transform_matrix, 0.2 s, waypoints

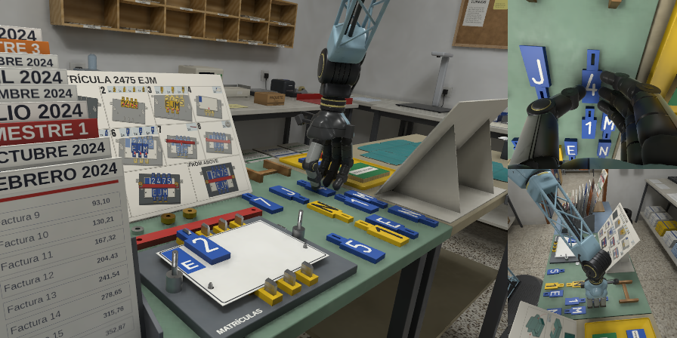R 836 -137 33, 0 -1 -100, 25 -97 1, 21, tips 0 -23 176, 30 21 178, 0 21 178, -30 21 178. Base. Camera 97 511 335, 82 -49 -29, -49 -87 9
matrix: 0.969 0.248 0.003 0.836 0.248 -0.969 -0.005 -0.137 0.002 0.006 -1.000 0.033; gripper: 0.021; thumb: 0.000 -0.023 0.176; index: 0.030 0.021 0.178; middle: 0.000 0.021 0.178; ring: -0.030 0.021 0.178
base: 0.000 0.000 0.000

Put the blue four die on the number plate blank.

matrix: 0.969 0.247 0.005 0.835 0.247 -0.969 -0.006 -0.137 0.003 0.007 -1.000 0.031; gripper: 0.012; thumb: 0.000 -0.018 0.176; index: 0.030 0.016 0.178; middle: 0.000 0.016 0.178; ring: -0.030 0.017 0.178
